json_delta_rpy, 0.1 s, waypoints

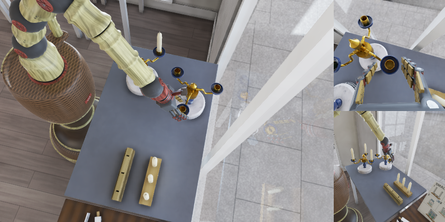R 690 65 184, 41 26 -88, 50 -86 -2, 78. Camera 762 -411 1247, -11 38 -92, 92 39 5

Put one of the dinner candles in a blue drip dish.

{"arm": {"position": {"x": -10.3, "y": -9.9, "z": 20.8}, "rotation": {"roll": -0.3, "pitch": -0.1, "yaw": 0.0}}}
